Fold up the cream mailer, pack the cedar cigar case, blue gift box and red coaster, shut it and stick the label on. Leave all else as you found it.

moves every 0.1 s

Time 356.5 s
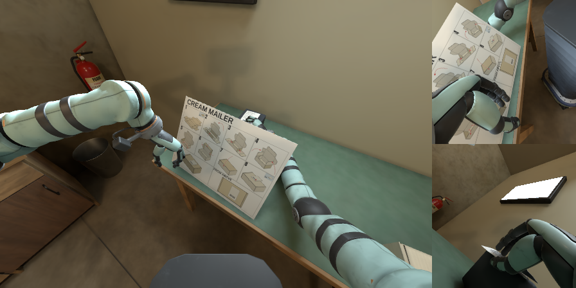C548 R536624391452550572472414542012t513525605i518550605m503550605e565611279 L462593310470594483408467477030t513482605i518439606m503439605e387554284 E500540

hold
Ri500496499m501492497
Ri499493498m501489495
Ri499491496m501487493
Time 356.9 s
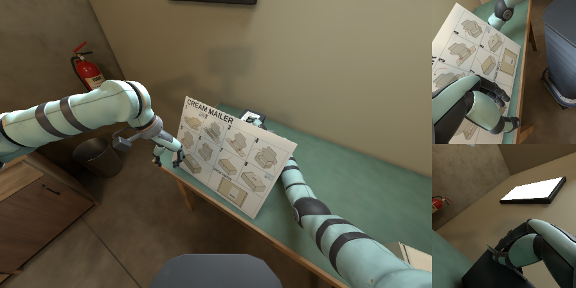C548 R536623391452550572472413541000t514533604i518545604m504546604e565611280 L462593310470594483408467477030t513482605i518439606m503439605e387554284 E500540

Ri499489495m500486492
Ri499489495m501486491
Ri499490494
hold
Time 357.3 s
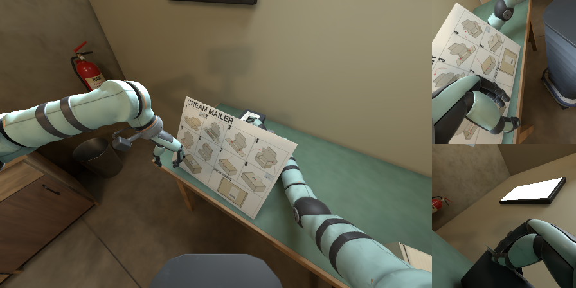C548 R536623391452550573472413541000t514531605i517541603m503543603e565611280 L462593310471594483408467477030t513482605i518439606m503439605e387554284 E500540

hold
R501494499
R502488501
R504481503
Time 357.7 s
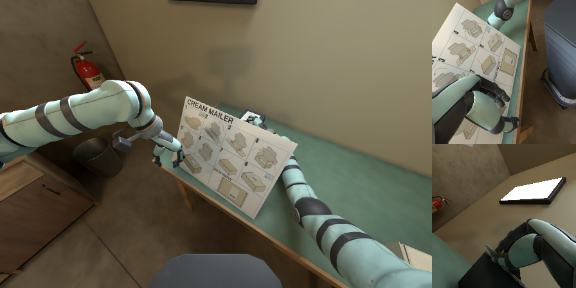C548 R536621392452550572472413541000t514530605i517540602m504538600e566611280 L462593310471594483408467477030t513482605i518439606m503439605e387554284 E500540

R505475506499500501500i501502502m500506503
R507470510i501504503m500513507
R509467512i502505503m501515508
R509465511i501503501m502514505e513481514
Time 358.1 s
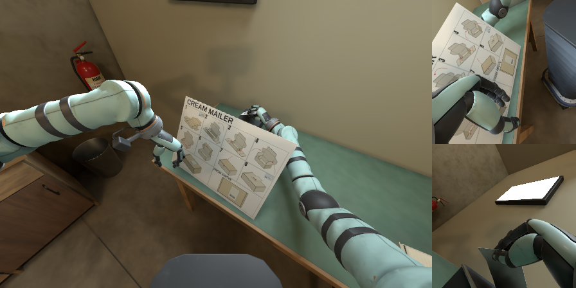C548 R539609396452550572473414542000t515536604i518545605m504547605e570606283 L462593310470594483408467477030t513482605i518439606m503439605e387554284 E500540

R508465510i500499499m500503501
R507470508i499494497m499494497
R505476506
R503485503
